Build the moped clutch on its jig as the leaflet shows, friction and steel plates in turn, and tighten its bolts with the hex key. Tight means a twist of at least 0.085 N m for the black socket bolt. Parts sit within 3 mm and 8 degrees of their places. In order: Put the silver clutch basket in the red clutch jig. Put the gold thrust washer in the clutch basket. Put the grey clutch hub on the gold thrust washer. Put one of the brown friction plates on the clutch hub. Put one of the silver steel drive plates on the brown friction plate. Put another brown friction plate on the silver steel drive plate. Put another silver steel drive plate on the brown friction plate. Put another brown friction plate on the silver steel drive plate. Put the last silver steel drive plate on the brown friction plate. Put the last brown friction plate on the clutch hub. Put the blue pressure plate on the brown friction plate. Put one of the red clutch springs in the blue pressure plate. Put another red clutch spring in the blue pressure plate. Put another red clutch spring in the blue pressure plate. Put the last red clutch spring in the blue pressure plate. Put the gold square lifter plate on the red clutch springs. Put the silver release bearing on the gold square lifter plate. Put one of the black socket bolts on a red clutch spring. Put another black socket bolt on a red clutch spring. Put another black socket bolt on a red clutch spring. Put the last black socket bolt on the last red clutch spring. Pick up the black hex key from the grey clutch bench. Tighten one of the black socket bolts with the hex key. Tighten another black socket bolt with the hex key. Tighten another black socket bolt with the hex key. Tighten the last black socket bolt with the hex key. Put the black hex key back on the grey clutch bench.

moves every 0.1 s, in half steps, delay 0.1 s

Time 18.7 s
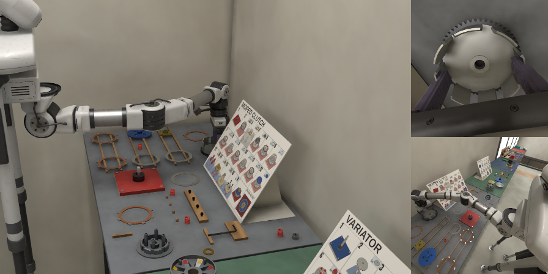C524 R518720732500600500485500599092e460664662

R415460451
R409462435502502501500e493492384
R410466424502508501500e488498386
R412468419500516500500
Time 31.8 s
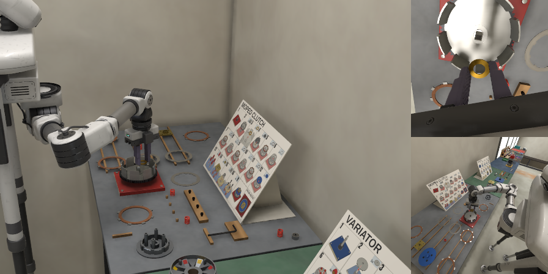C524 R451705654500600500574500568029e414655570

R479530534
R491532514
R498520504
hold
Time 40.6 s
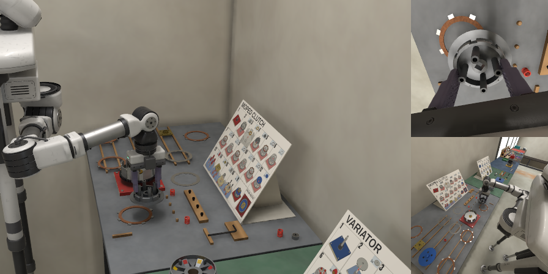C524 R461703609500600499588500548062e384658560

R471474621502450501500
R471478621502452501500
R471484621502454501500
R471488621500458500500
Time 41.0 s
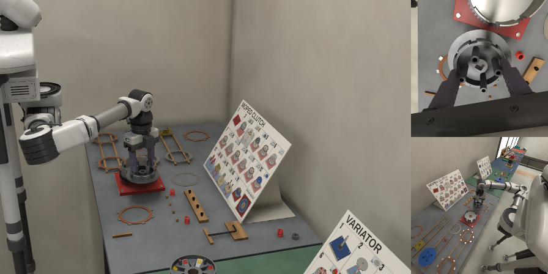C524 R454698634500600500566500575062e395650563

R473494618500464500500
R476510602502478501500
R481524577502488501500
R488532543
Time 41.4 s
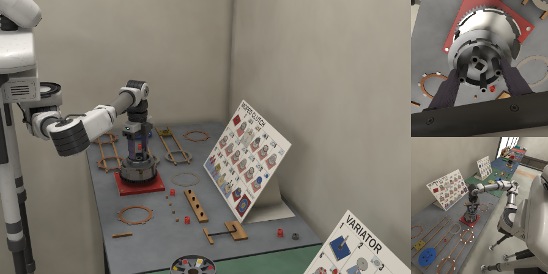C524 R448699657500600500548501588062e413647572

R496532518
R500520504
hold
hold
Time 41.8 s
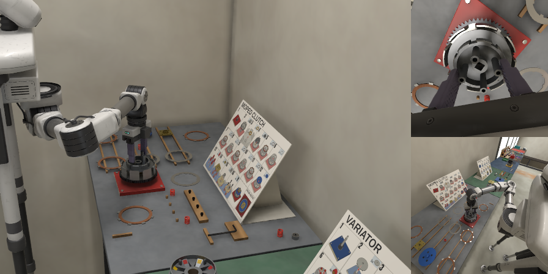C524 R447704661500600500547500589062e419649575

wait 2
R500502500
R498504499
R497504501
R500504500
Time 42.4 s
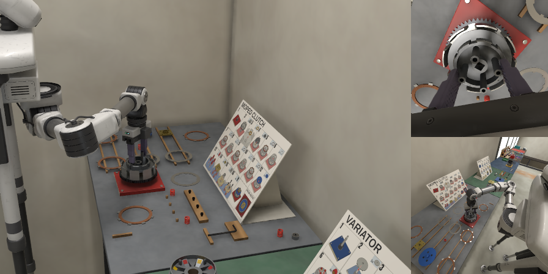C524 R447705661500600500547500589062e419649574

hold
R500502500
R500502500
R500504500
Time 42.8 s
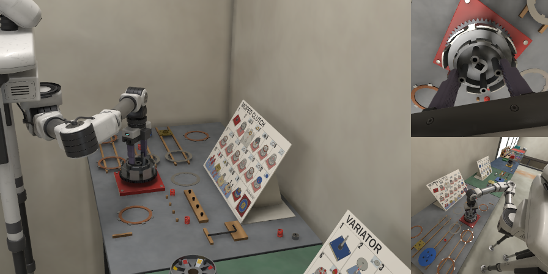C524 R447706661500600500547500588062e419649574

hold
R500504500
R500506500
R500506500
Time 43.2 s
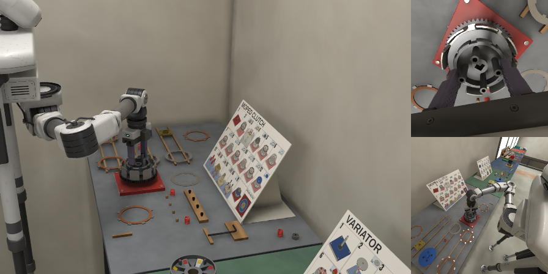C524 R447707661500600500547500588062e419650574

R500506500
R498508499
R498508499
R500506500
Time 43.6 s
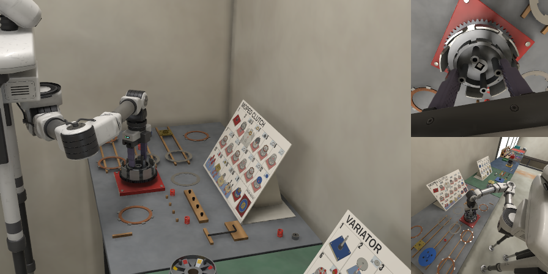C524 R446709661500600500547500589062e419651574

R500504500
R500502500
hold
hold
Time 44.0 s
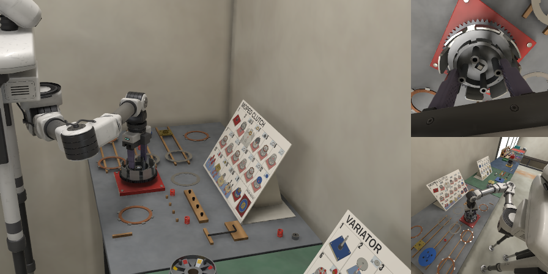C524 R447710661500600500547500588062e419651574

R500500500498500499510
R500500500498500499508
R500498500500500500500
R500498500
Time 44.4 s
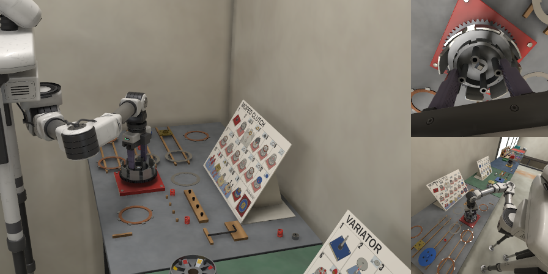C524 R447710661500600499547501588062e420651575

hold
hold
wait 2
R500478500
R500458496500504500488
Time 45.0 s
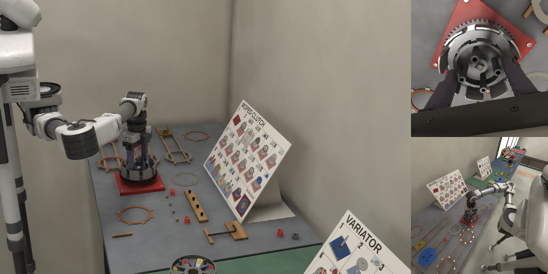C524 R446710661500600499547501588070e419651574

R501456479500516500500
R504466460500532500500
R505484443500562500500
R506500432500588500500
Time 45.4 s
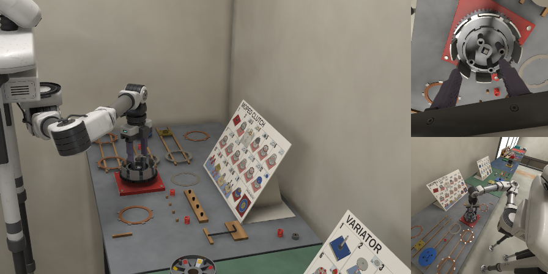C524 R447701655500600500562500579058e414647572

R504512431500600500500
R503518433500602500500
R505522434500602500500
R507524435498602499500
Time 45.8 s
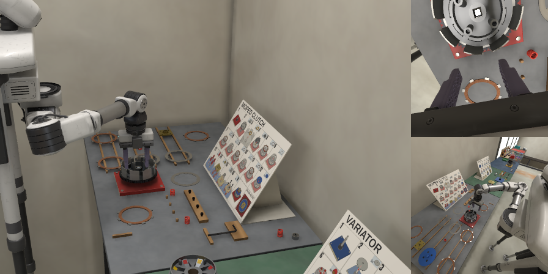C524 R448704640499600500599501516058e399644566

R506526432498602499500
R504530431501602498500
R505534429501604498500
R506538427498602499500
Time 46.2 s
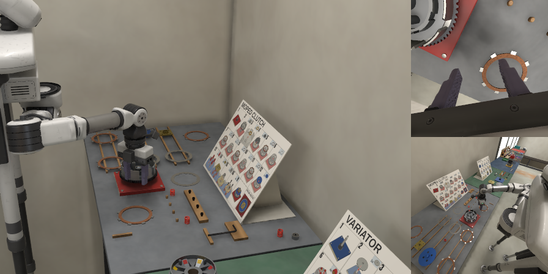C524 R450710626500600501582500443058e386643563

R507544426498590499500
R506550427498576499500
R502550444500546500500
R502542463500518500500
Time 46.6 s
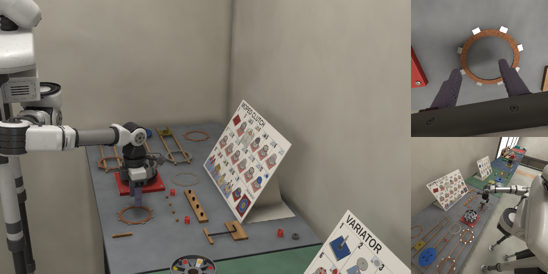C524 R451720610500600500533500406058e377644561

R501524483
hold
hold
hold
R499512502
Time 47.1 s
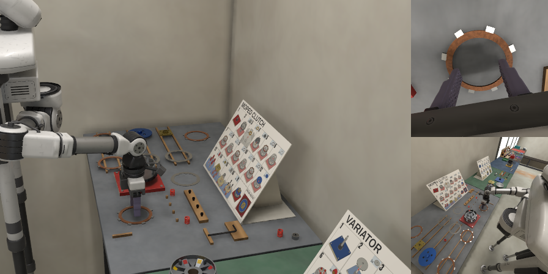C524 R452724607500600500530500405058e376647561

R499522502
R499524502
R500518500
hold
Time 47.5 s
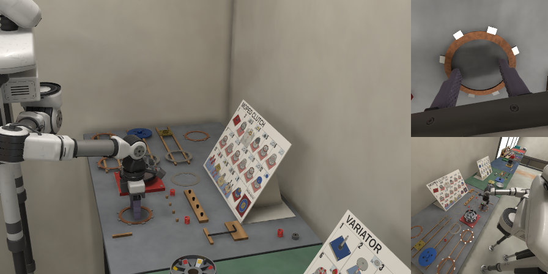C524 R452728607500600500530500405058e377648560

R500502500
hold
hold
R500502500498500499513
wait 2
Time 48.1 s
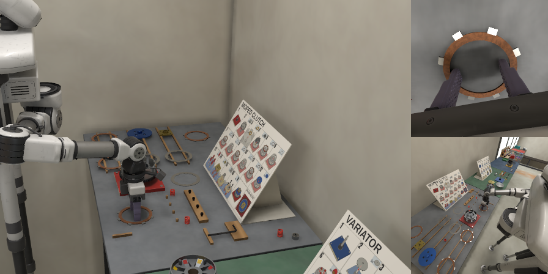C524 R452729607500600500530500405058e377649560

hold
hold
hold
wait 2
R498482504
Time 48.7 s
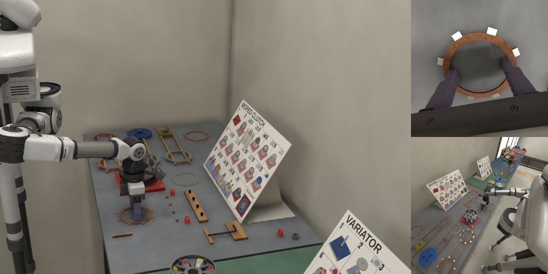C524 R452729607500600499530499405068e377649560

R498460508500502500500
R500434524500504500500
R497418543500506500500
R497418567500510500500
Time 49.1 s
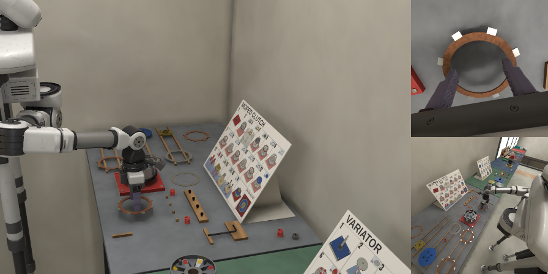C524 R451718611500600500528500404068e376644561

R495428586500514500500
R494444601500518500500e560480513
R493458607502520501500e575496514
R493470612502522501500e587484526
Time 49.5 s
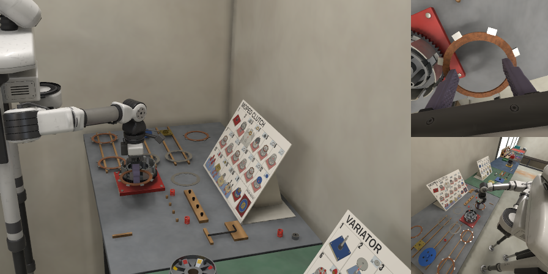C524 R450704630501600499517499401068e385636565

R492480614500522500500e601498530
R491494611500518500500e604504536
R495508599502514501500
R496520569502508501500
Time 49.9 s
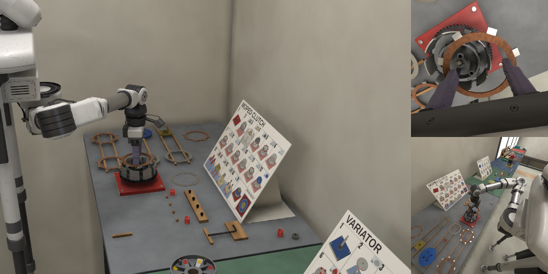C524 R447701654500600499503499400068e405635571

R497524539
R499516515
hold
R500500500
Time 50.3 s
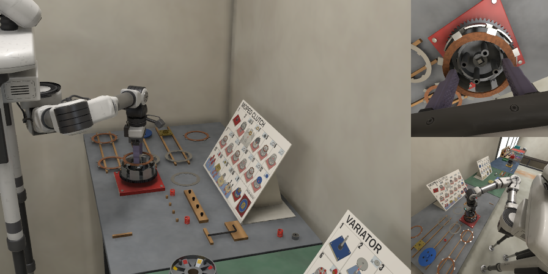C524 R447705661500600500500500400068e416634577

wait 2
R500502500
R501506498498500499500
R501508498
R500508500
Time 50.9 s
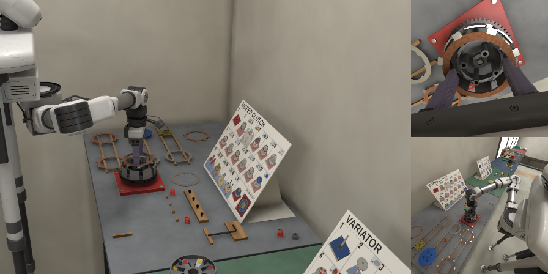C524 R447706661500600499501499400068e416634577

R500510500
R500510500
R500510500
R500510500
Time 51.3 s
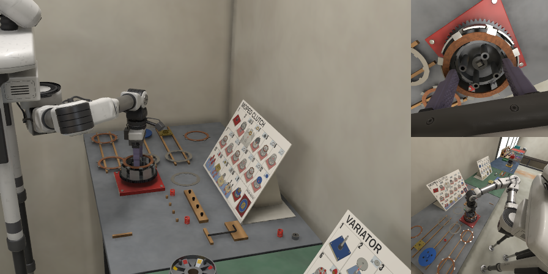C524 R447708661500600499501499400068e416635577

R500508500
R500504500
R500504500
R500504500
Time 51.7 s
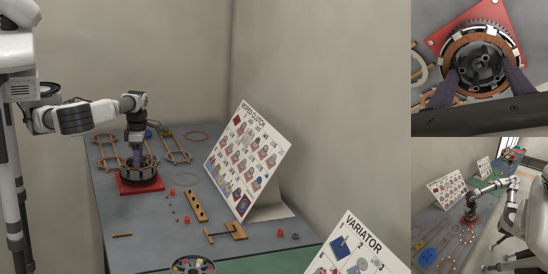C524 R447709661500600499500499400068e417635577

R500504500
R500504500
R498504499
R498506499
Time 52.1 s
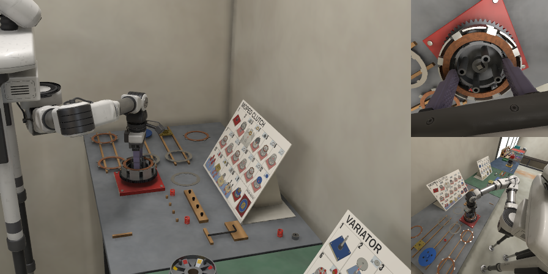C524 R447710661500600499500499400068e417635577

R501506498
R502506501
R500504500
R500504500
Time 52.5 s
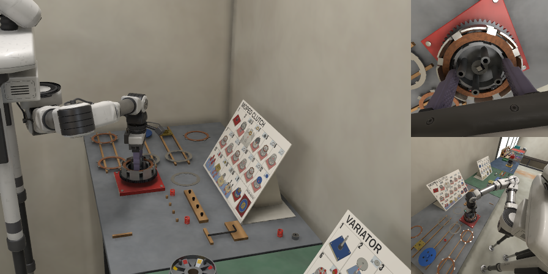C524 R447712661500600499500499400068e417636577

hold
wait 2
R500500500500500500492
hold
hold
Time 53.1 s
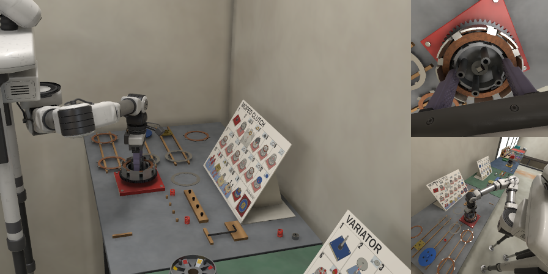C524 R447712661500600499500499400068e417636577

R500500500500500500490
hold
R500500500500500500509
hold
hold
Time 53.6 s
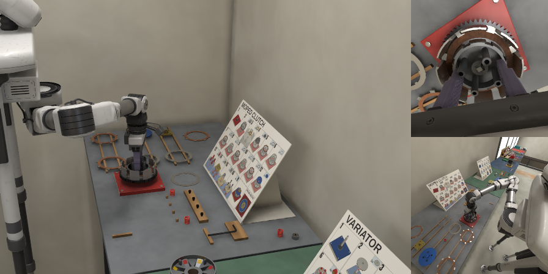C524 R447712661500600499501499400053e417636577

hold
hold
hold
hold
R500482500
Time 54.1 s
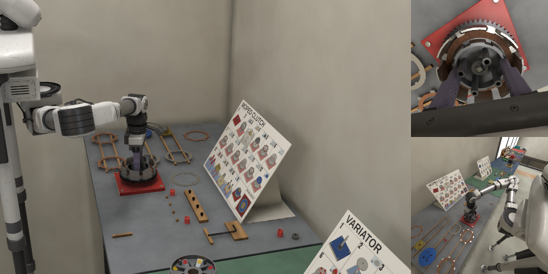C524 R447712661500600499500499400062e417636577

R500462500
R508450502500498500500
R521452503500494500494
R546472511499482502500
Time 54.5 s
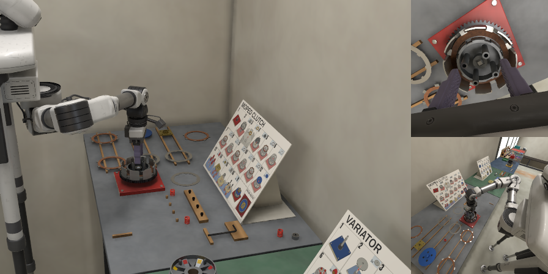C524 R448704661500600499502499400062e416633577

R570498516499470502500
R590522521502464501500
R599540520503462499500
R599552520501466498500
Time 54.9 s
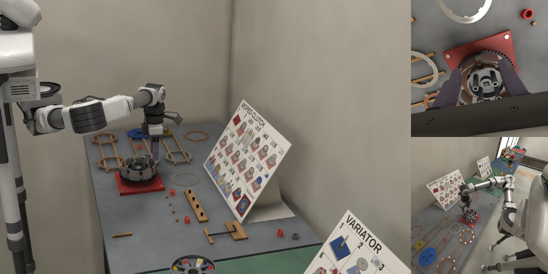C524 R464704665499600500524500403056e424636582

R596560521501476498500e559548539
R588566520501486498500e553550538
R575566516e545546537
R550556511e530536525
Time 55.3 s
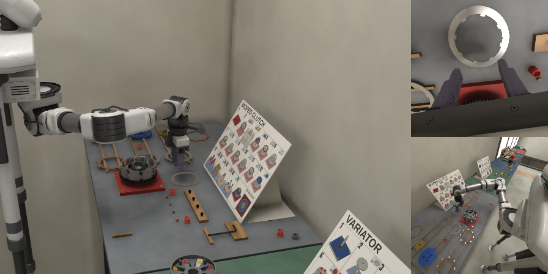C524 R484717670499600500539501408056e437646591

R528542507
R512522503
R504506502498500499500
hold
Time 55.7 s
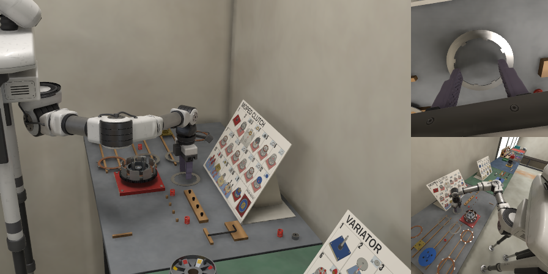C524 R489725671500600500539500408056e441652595

hold
hold
hold
R498512499
R498524499
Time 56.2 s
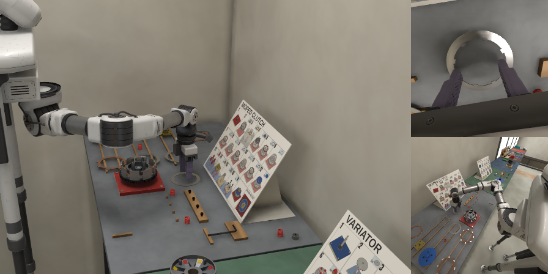C524 R489725671500600500539500408056e442651595

R500524500
R502516501
hold
hold
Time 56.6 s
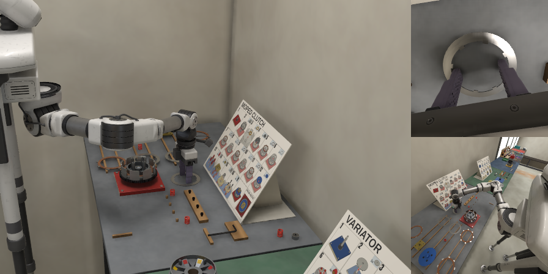C524 R489729671500600500539500408055e442654595

hold
hold
R500502500500502500513
hold
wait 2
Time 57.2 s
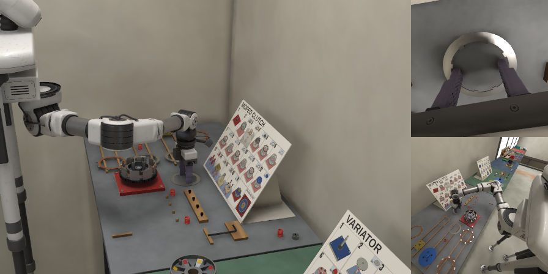C524 R489729671500600500538500407058e442654595

hold
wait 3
R497480501
R492454498
R477422493
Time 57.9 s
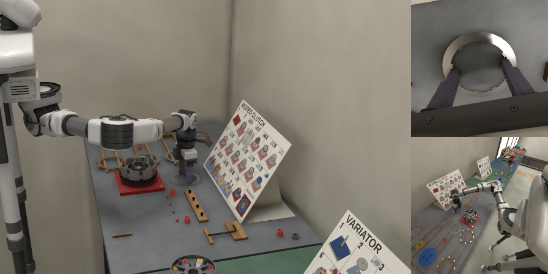C524 R489727671500600500538500407065e442653595

R456402490
R432404485500496500500
R412418480500492500500
R396436477500484500500
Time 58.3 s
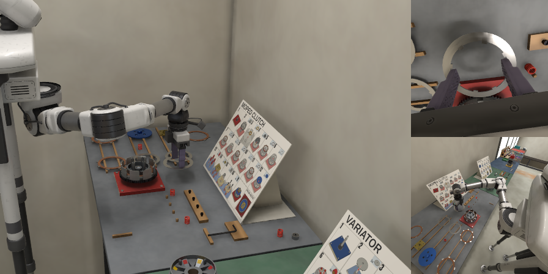C524 R480709669500600500539500408065e435642590

R388454475500476500500e434484449
R388482475502472501500
R398508478501474503500
R429528486499482502500
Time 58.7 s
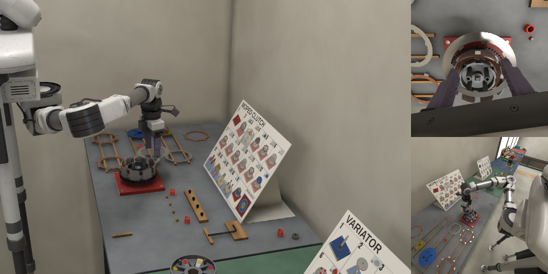C524 R457699663501600500553500415065e421638579

R463536494
R486526498
hold
hold
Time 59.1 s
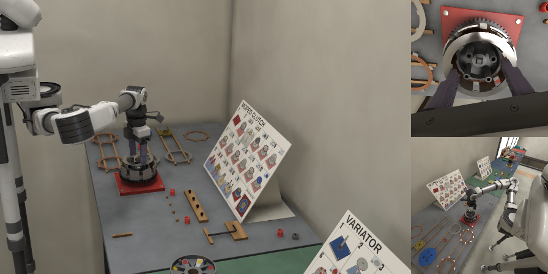C524 R447705661501600500559500419065e416640575

hold
hold
R502504501499498502500
R502506501
R500510500
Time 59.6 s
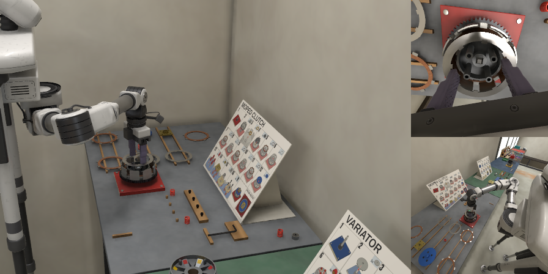C524 R447705661500600500560500420065e417641575

R500510500
R500510500
R500510500
R498510499
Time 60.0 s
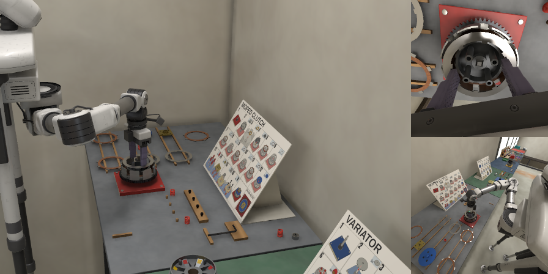C524 R447708661500600500560500420065e417641575

R500510500
R500510500
R500510500
R500510500
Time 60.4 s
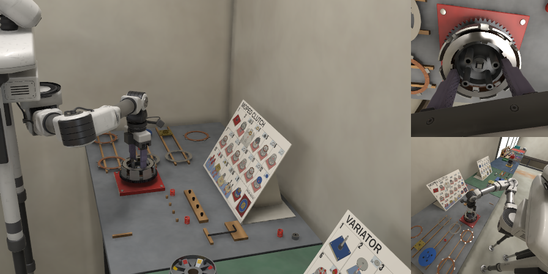C524 R447710661500600500560500420065e418642575

R500510500
R500506500
R500502500
hold
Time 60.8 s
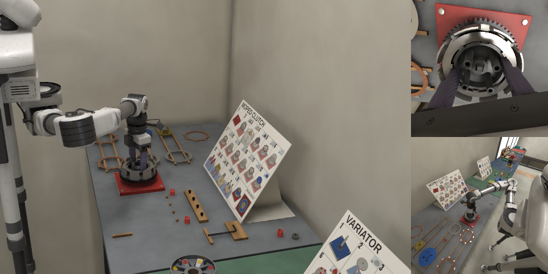C524 R447712661500600500560500420065e418643575

hold
R500500500500500500493
hold
hold
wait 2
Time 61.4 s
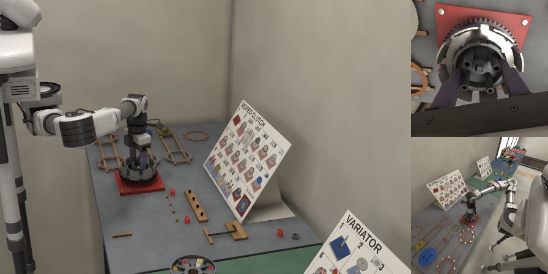C524 R447712661500600500560500420058e418643575

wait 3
R500478500
R499458502
R492454516500502500500
R482464538500504500500
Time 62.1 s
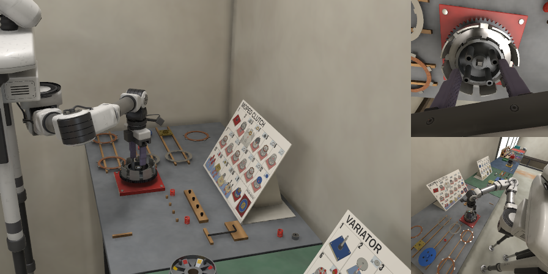C524 R447706661500600500560500420058e417641575

R463478573502510501500
R450490600502516501500
R444500613500520500500e598490593
R442508617500520500500e603504609
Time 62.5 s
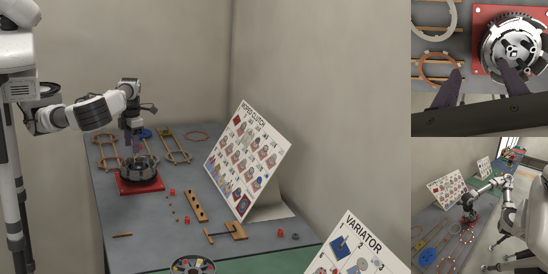C524 R438702678500600500552500415058e427634585

R442512617502520501500e595506622
R442514617502520501500e587514634
R442516618502518501500e573510645
R441520616500516500500e551492653
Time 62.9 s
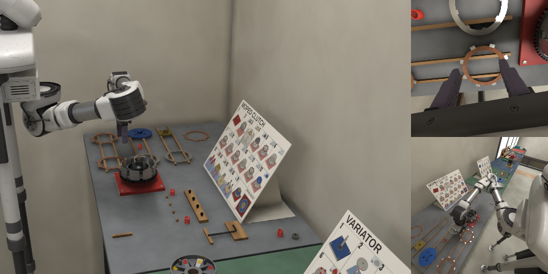C524 R425705703499600500539500408058e448636612

R441520614501514498500e533488653
R443522615503510499500
R443528615502506501500
R444534613500504500500
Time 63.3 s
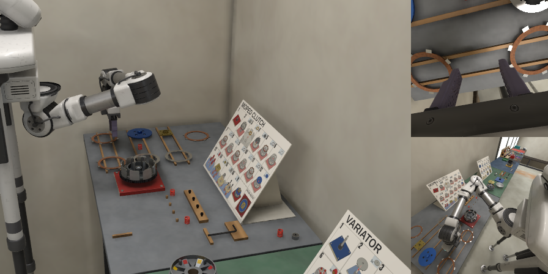C524 R412709727500600500531500405058e456635645

R446540609
R451544598503500499500
R467544570
R480540542
